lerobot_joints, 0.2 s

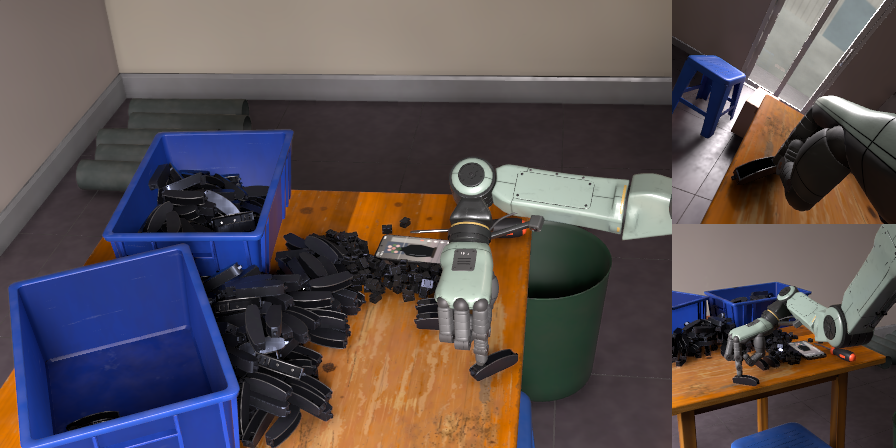R joints 74 36 58 54 -98 -84, 413 -492 36, 24 18 -95, 92 29 28, 0, tips 28 53 97, 23 57 149, 7 53 90, -13 48 80. Torso joints 466. Camera 1489 104 1058, -66 -52 -54, -57 82 -8
{"j1.pos": 73.6, "j2.pos": 35.9, "j3.pos": 57.6, "j4.pos": 53.9, "j5.pos": -97.6, "j6.pos": -84.1, "grip.pos": 0, "thumb_x.pos": 27.6, "thumb_y.pos": 52.8, "thumb_z.pos": 96.8, "index_x.pos": 23.1, "index_y.pos": 57.5, "index_z.pos": 148.9, "middle_x.pos": 7.5, "middle_y.pos": 52.6, "middle_z.pos": 90.0, "ring_x.pos": -13.4, "ring_y.pos": 48.3, "ring_z.pos": 79.7, "t1.pos": 466.3}

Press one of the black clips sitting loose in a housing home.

{"j1.pos": 73.6, "j2.pos": 36.0, "j3.pos": 56.4, "j4.pos": 53.7, "j5.pos": -96.9, "j6.pos": -85.0, "grip.pos": 0, "thumb_x.pos": 27.6, "thumb_y.pos": 52.6, "thumb_z.pos": 97.0, "index_x.pos": 23.1, "index_y.pos": 57.9, "index_z.pos": 149.3, "middle_x.pos": 7.4, "middle_y.pos": 52.2, "middle_z.pos": 89.9, "ring_x.pos": -13.3, "ring_y.pos": 48.3, "ring_z.pos": 80.3, "t1.pos": 466.3}
